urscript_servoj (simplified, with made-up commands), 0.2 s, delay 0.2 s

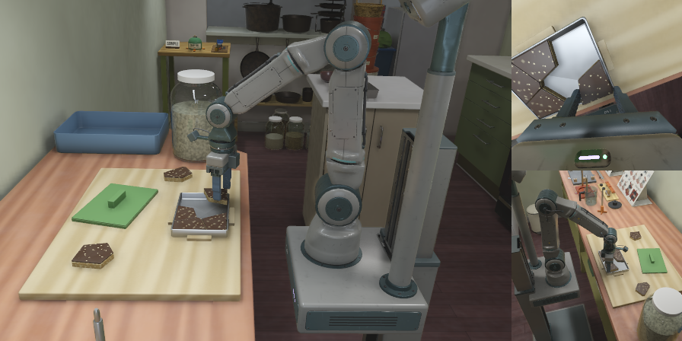R joints 8 -3 -10 132 -1 51 3, 360 -97 71, 0 -1 -100, -33 -94 1, 63. Torso joints 557. Base. Camera 320 1038 649, -4 -91 -41, -100 3 3
servoj([0.1353, -0.0518, -0.1671, 2.3018, -0.0209, 0.8886, 0.0478])
rq_move(110)
set_torso([0.557])
set_base([0.000, 0.000, 0.0000])

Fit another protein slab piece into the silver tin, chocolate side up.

servoj([0.1374, -0.0363, -0.1702, 2.3199, -0.0183, 0.8545, 0.0412])
rq_move(115)
set_base([0.000, 0.000, 0.0002])
